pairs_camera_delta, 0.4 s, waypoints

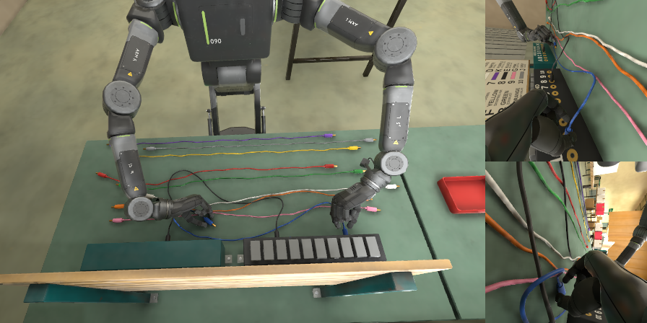R -117 190 811, 61 69 38, 58 -72 38, 9, tips 15 30 125, 15 64 125, 7 44 69, -10 41 63, -22 39 58. L 305 190 745, 1 97 24, 100 -1 0, 9, tips 15 -29 124, 15 -64 125, 7 -43 74, -10 -40 66, -21 -39 60. Base. Camera 809, -3 -50 -87

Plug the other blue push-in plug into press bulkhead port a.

R: position x=-2 y=+2 z=+3 rotation rx=+0.0 ry=+0.0 rz=+0.1 grip=-8 thumb thumb_x=+0 thumb_y=+6 thumb_z=+0 index index_x=+0 index_y=-4 index_z=+1 middle middle_x=+0 middle_y=+0 middle_z=+6 ring ring_x=+0 ring_y=-1 ring_z=+4 little little_x=+0 little_y=+0 little_z=+1 | L: grip=-1 thumb thumb_x=+0 thumb_y=+1 thumb_z=+0 index index_x=-1 index_y=-1 index_z=+0 middle middle_x=+0 middle_y=+0 middle_z=+0 ring ring_x=+0 ring_y=+0 ring_z=-1 little little_x=+0 little_y=+0 little_z=+0 | base forward=+0 left=+0 turn_left=+0.0
